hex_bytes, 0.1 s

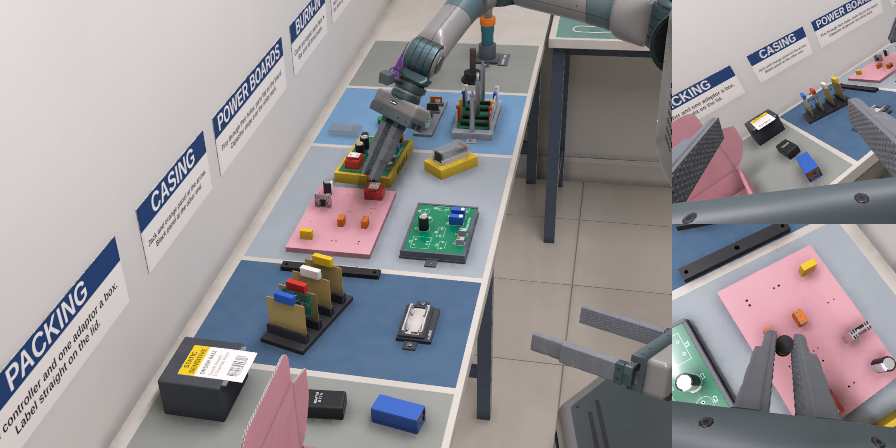R 6 987 1793, -46 83 -32, -58 -1 82, 16. L 253 834 1042, -77 7 64, 63 28 73, 128. Base. Camera 1871, -4 53 85, 100 7 0

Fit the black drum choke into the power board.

79279D7C58827FA74AFFF800800800800800800000800800800
